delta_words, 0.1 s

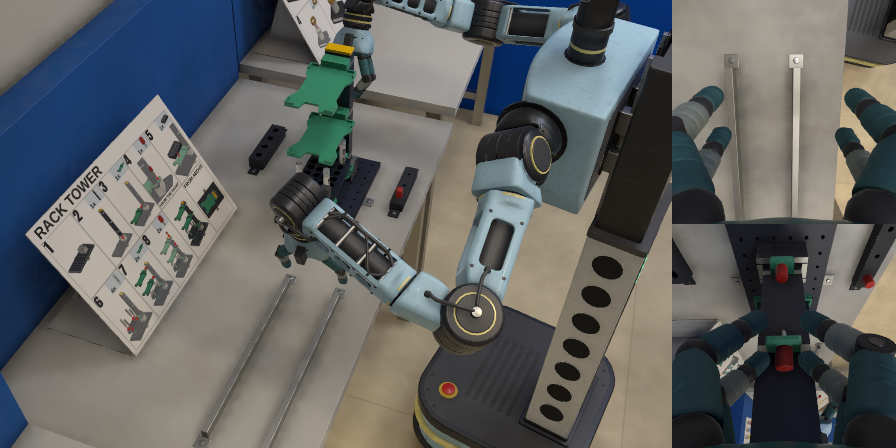R 26 910 1336, -15 89 -43, 94 -1 -35, 23, tips 19 -19 131, 19 20 131, -19 20 131, -19 -20 131. L -28 967 893, 12 94 31, 94 0 -35, 90, tips 18 53 131, 19 -53 131, -19 -53 131, -19 53 131. Base. Camera 1117, 0 70 71, 100 0 0

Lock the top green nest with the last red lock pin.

R right 18 up 6 away 8 tipaway 1 cw 4 tipright 1 close 1t500500500i500500500m500499500r500500500 L right 0 close 1t500501500i500500500m500500500r500500500 B500500500
